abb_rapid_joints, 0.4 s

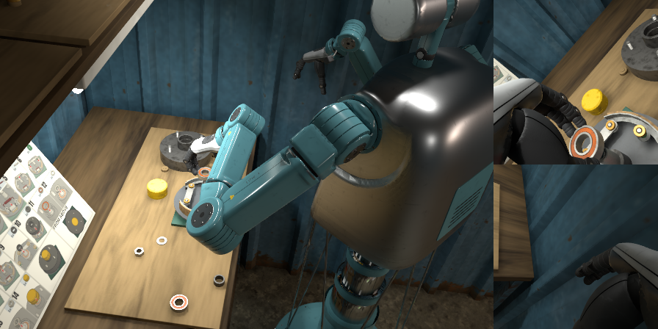R joints 37 18 -24 127 16 -115 32, 454 -171 253, 0 0 -100, 100 0 0, 96, tips 15 -12 123, 21 106 124, 4 106 125. L joints 22 49 -35 135 16 -106 79, 390 287 156, 0 0 -100, -84 -55 0, 36, tips 15 -22 124, 24 -72 125, 7 -72 125. Torso joints 405. Base. Camera -364 869 962, 56 -54 -63, -65 -76 7
T_ROB_R: MoveAbsJ [37.0,17.6,-23.6,126.6,16.1,-115.2,32.5], vmax, fine, tool0;
T_ROB_R: g_MoveTo 96.0;
T_ROB_R: Set_thumb [15.0,-12.0,123.1];
T_ROB_R: Set_index [21.2,105.6,124.3];
T_ROB_R: Set_middle [4.0,106.3,125.3];
T_ROB_L: MoveAbsJ [22.3,48.7,-34.8,134.8,15.8,-106.4,78.5], vmax, fine, tool0;
T_ROB_L: g_MoveTo 35.8;
T_ROB_L: Set_thumb [15.3,-21.5,124.3];
T_ROB_L: Set_index [24.1,-72.4,125.0];
T_ROB_L: Set_middle [6.8,-72.2,125.1];
Set_torso [404.8];
Set_base [0.0,0.0,0.0];

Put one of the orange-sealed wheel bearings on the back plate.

T_ROB_L: MoveAbsJ [20.6,48.5,-35.8,133.0,14.6,-104.4,78.7], vmax, fine, tool0;
T_ROB_L: g_MoveTo 21.2;
T_ROB_L: Set_thumb [16.1,-31.5,122.3];
T_ROB_L: Set_index [23.1,-67.3,124.1];
T_ROB_L: Set_middle [6.6,-67.8,123.9];
